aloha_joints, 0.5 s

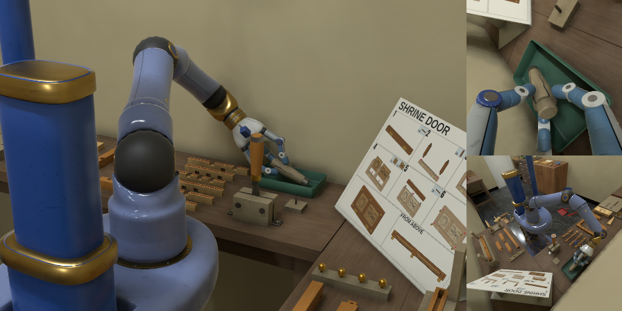R joints -35 67 -29 66 -23 68 -62, 626 3 49, 3 -77 -64, -2 64 -77, 26, tips 0 -22 146, 16 10 146, -19 11 146. Torso joints 466. Base. Camera -808 -655 723, 81 45 -38, 49 -87 1
[-0.603, 1.165, -0.512, 1.153, -0.396, 1.183, -1.084, 0.18, 0.000, -0.022, 0.146, 0.016, 0.010, 0.146, -0.019, 0.011, 0.146, 0.466, 0.000, 0.000, 0.000]

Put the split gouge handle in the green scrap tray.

[-0.602, 1.153, -0.512, 1.158, -0.396, 1.183, -1.089, 0.09, 0.000, -0.022, 0.145, 0.015, 0.010, 0.146, -0.018, 0.011, 0.146, 0.466, 0.000, 0.000, 0.000]
